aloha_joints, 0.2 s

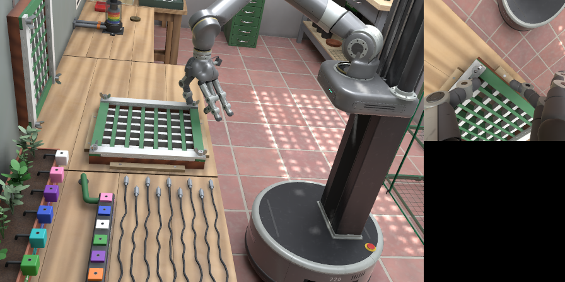R joints 38 65 71 96 -87 84 -106, 624 88 851, -4 4 -100, -66 75 5, 60, tips 0 -41 169, 30 122 159, 0 43 173, -30 124 157. Torso joints 706. Base. Camera 805 1473 1600, -15 -83 -54, -99 9 13
[0.657, 1.140, 1.248, 1.676, -1.516, 1.458, -1.850, 0.39, 0.000, -0.041, 0.169, 0.030, 0.122, 0.159, 0.000, 0.043, 0.173, -0.030, 0.124, 0.157, 0.706, 0.000, 0.000, 0.000]

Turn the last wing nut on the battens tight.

[0.722, 1.142, 1.262, 1.706, -1.531, 1.465, -1.943, 0.41, 0.000, -0.043, 0.170, 0.030, 0.126, 0.156, 0.000, 0.043, 0.173, -0.030, 0.124, 0.157, 0.707, 0.000, 0.000, 0.000]
